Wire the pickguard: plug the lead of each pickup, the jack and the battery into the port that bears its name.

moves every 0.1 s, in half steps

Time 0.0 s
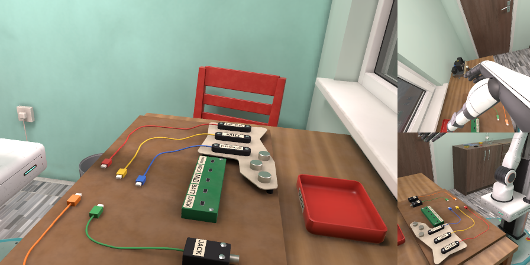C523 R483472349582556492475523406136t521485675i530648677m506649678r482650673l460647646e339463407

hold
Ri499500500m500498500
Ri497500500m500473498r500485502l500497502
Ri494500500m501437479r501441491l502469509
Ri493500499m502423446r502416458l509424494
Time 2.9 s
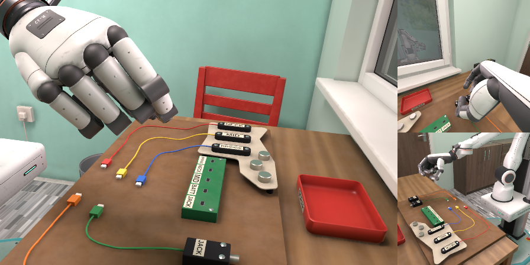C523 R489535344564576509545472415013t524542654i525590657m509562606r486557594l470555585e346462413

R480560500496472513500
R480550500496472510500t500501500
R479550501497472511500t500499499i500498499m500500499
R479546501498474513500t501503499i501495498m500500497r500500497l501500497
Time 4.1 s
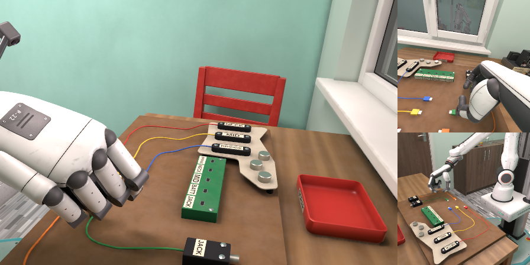C523 R472563347529588536590488458010t524544654i525589656m509562605r486557594l470555585e366459402

R470528501503476511500
R475524500504478510500
R477522500504480510500
R480518500503482509500
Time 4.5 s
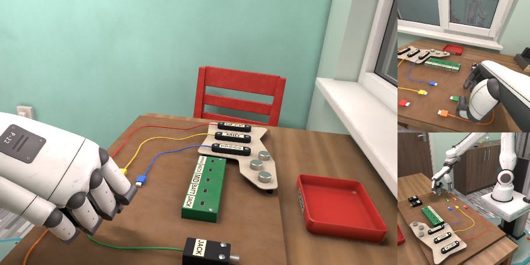C523 R465570347514589543597496475010t524544654i525589656m509562605r486557594l470555585e371459394

R482514498503484506500
R483512500501488504500
R489510500501490504500
R493504501
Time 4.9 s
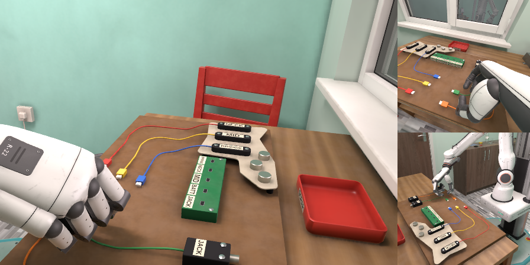C523 R462573347507589545599500484010t524544654i525589656m509562605r486557594l470555585e374460390

R497502500
hold
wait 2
R500500503500498500500
R503502506
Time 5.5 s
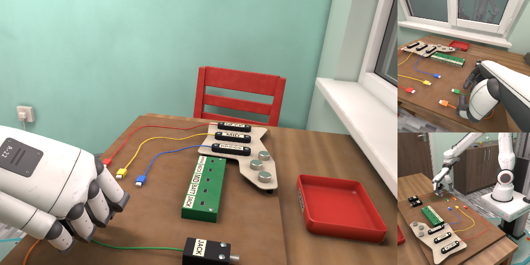C523 R462573347507589545599500484010t524544654i525589656m509562605r486557594l470555585e375460389

R506504509
R506506509
R506506509
R506504509
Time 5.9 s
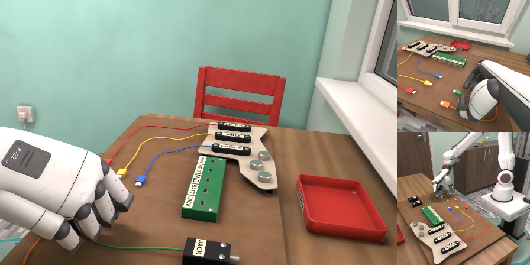C523 R463574349507589545599500485010t524544654i525589656m509562605r486557594l470555585e375460389

R503504509
R503506509
R506506509
R506504509500498500500
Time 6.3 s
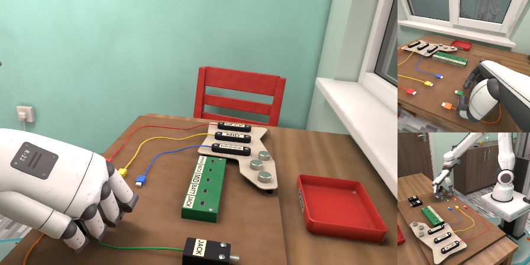C523 R464576350507589545599500485010t524544654i525589656m509562605r486557594l470555585e376460389

R504504507
R504504507
R504504507
R503504503
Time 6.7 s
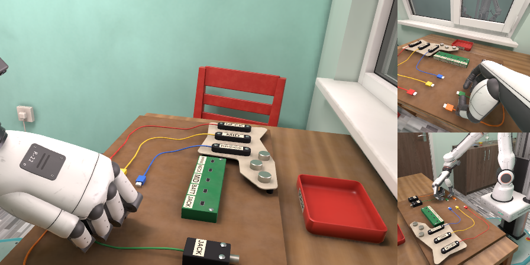C523 R465577352506589545599500486010t524544654i525589656m509562605r486557594l470555585e376460389

R501504501
R500504500
R499506501
R499506501
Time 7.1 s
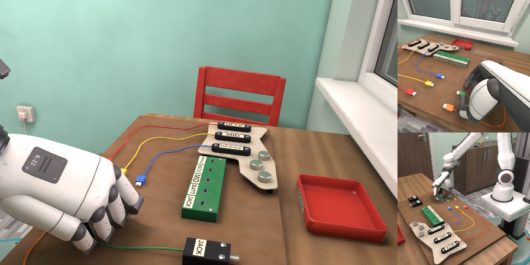C523 R465578352506589545599500485010t524544654i525589656m509562605r486557594l470555585e377460388

R500504500
R500504500
R499506501
R499498501i499500501
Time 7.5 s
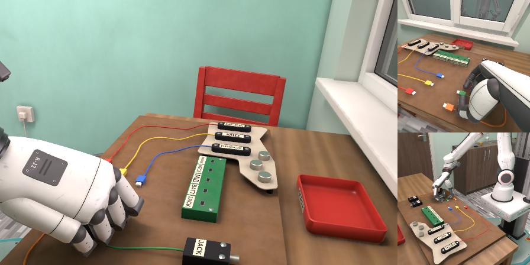C523 R465579352506589545599500485011t525543654i525589656m509562605r486557594l470555585e377460388

hold
R500500500
hold
hold
Ri500501500
hold
R499498501
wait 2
Rt500502500i500499500
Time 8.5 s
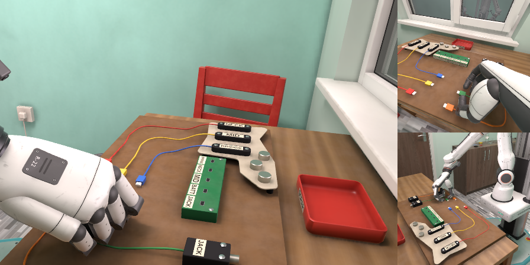C523 R465578352506589545599500485011t524544654i525590656m509562605r486557594l470555585e377460388

Rt500505500i500495500
hold
Ri500495500
Rt500502500i500495500
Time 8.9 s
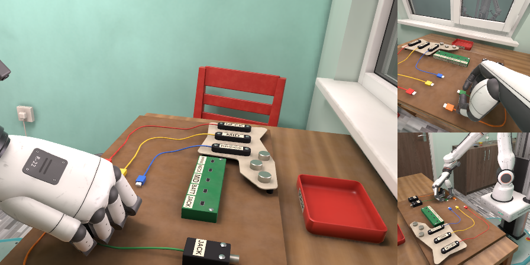C523 R465578352506589545599500485004t524548654i525586657m509561605r486557594l470555585e377460388

Rt500502500i500495500
Rt500503500i501495500
Rt500503500i501494500
Rt500500499i500498499
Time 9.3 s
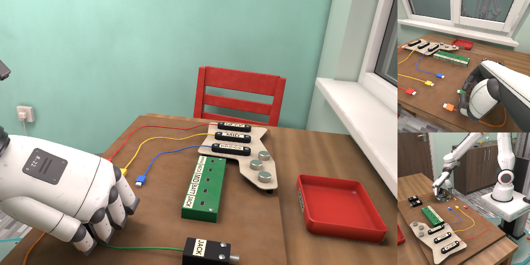C523 R465578352506589545599500485000t524550655i526581658m509561605r486557594l470555585e377460388

Rt501503498i501496497m500500498r500500498l500500498
Rt501507496i501493495m500500495r500500496l501500496
Rt501508496r500500496
Rt501509496i501492496m500500495r500500496l501501496
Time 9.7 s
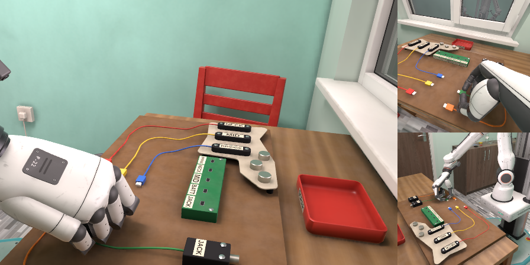C523 R465578352506589545599500485000t524550654i526580656m509562600r486557590l470556581e377460388

Rt501509497m500500496r500500496l501501496
Rm500500496r500500496
Rm500500496r500501496l500501497
Rm500500496r500501496l500501497
